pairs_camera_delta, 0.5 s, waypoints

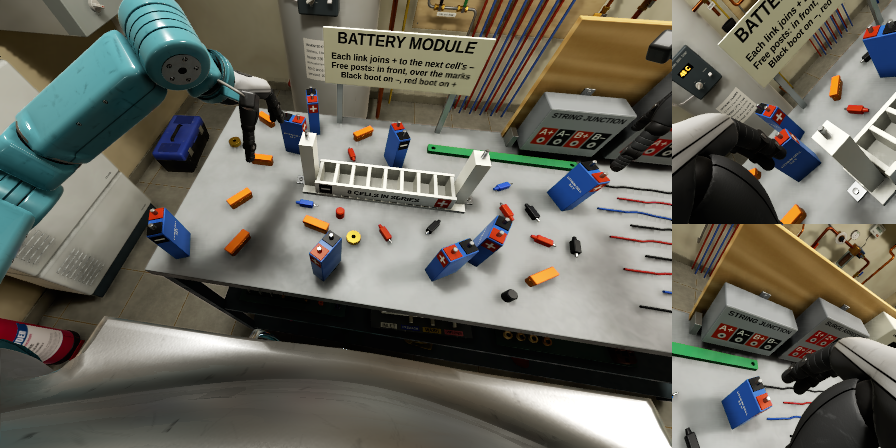R 453 -121 396, 0 51 86, 74 -58 35, 96, tips 15 -12 123, 24 105 124, 6 106 125. L -138 -171 499, 0 54 84, -29 81 -52, 96, tips 15 12 123, 24 -105 124, 6 -106 125. Base. Camera 539, 0 -51 -86

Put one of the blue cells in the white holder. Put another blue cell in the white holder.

R: position x=+0 y=+0 z=+0 thumb thumb_x=+0 thumb_y=+0 thumb_z=+0 index index_x=-1 index_y=+0 index_z=+0 middle middle_x=-1 middle_y=+0 middle_z=+0 | L: position x=+5 y=-60 z=+13 rotation rx=+0.8 ry=-0.3 rz=+0.1 thumb thumb_x=+0 thumb_y=+0 thumb_z=+0 index index_x=-1 index_y=+0 index_z=+0 middle middle_x=+0 middle_y=+0 middle_z=+0
